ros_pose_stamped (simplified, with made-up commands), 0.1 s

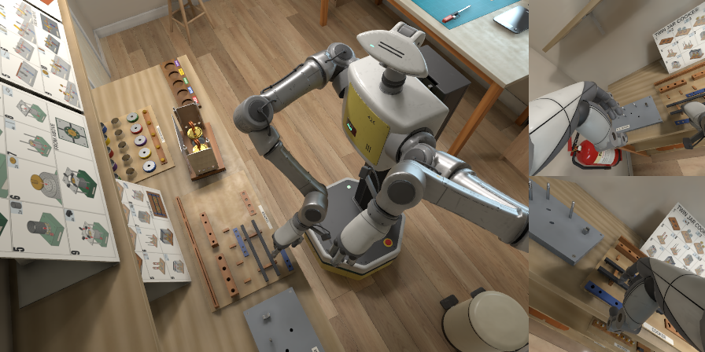R 507 188 901, 0 0 -100, 100 0 0, 34, tips 16 26 122, 16 104 135, 7 47 80, -11 44 71. L 426 363 1254, 0 0 -100, -96 -26 0, 35, tips 14 -25 134, 26 -77 136, 7 -77 135, -11 -43 71. Base. Camera 659 554 2061, -15 -50 -85, -90 42 -8
right_pose: {position: {x: 0.5069, y: 0.1877, z: 0.9010}, orientation: {x: 0.708, y: 0.706, z: -0.002, w: 0.001}}
right_gripper: {position: 0.0337}
right_thumb: {thumb_x: 0.0156, thumb_y: 0.0258, thumb_z: 0.1220}
right_index: {index_x: 0.0163, index_y: 0.1044, index_z: 0.1350}
right_middle: {middle_x: 0.0066, middle_y: 0.0469, middle_z: 0.0805}
right_ring: {ring_x: -0.0107, ring_y: 0.0437, ring_z: 0.0714}
left_pose: {position: {x: 0.4258, y: 0.3629, z: 1.2540}, orientation: {x: 0.795, y: -0.606, z: 0.003, w: 0.001}}
left_gripper: {position: 0.0354}
left_thumb: {thumb_x: 0.0144, thumb_y: -0.0251, thumb_z: 0.1343}
left_index: {index_x: 0.0258, index_y: -0.0768, index_z: 0.1357}
left_middle: {middle_x: 0.0073, middle_y: -0.0767, middle_z: 0.1352}
left_ring: {ring_x: -0.0107, ring_y: -0.0434, ring_z: 0.0712}
base: {forward: 0.0000, left: 0.0000, turn_left: 0.000}

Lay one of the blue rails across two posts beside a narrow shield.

right_pose: {position: {x: 0.5165, y: 0.1888, z: 0.8991}, orientation: {x: 0.708, y: 0.706, z: -0.001, w: 0.001}}
right_gripper: {position: 0.0336}
right_thumb: {thumb_x: 0.0153, thumb_y: 0.0255, thumb_z: 0.1222}
right_index: {index_x: 0.0163, index_y: 0.1041, index_z: 0.1352}
right_middle: {middle_x: 0.0066, middle_y: 0.0468, middle_z: 0.0808}
right_ring: {ring_x: -0.0107, ring_y: 0.0436, ring_z: 0.0715}
left_pose: {position: {x: 0.4255, y: 0.3628, z: 1.2541}, orientation: {x: 0.795, y: -0.606, z: 0.002, w: 0.001}}
left_gripper: {position: 0.0351}
left_thumb: {thumb_x: 0.0138, thumb_y: -0.0251, thumb_z: 0.1343}
left_index: {index_x: 0.0258, index_y: -0.0759, index_z: 0.1356}
left_ring: {ring_x: -0.0106, ring_y: -0.0434, ring_z: 0.0713}
base: {forward: -0.0001, left: 0.0001, turn_left: 0.000}
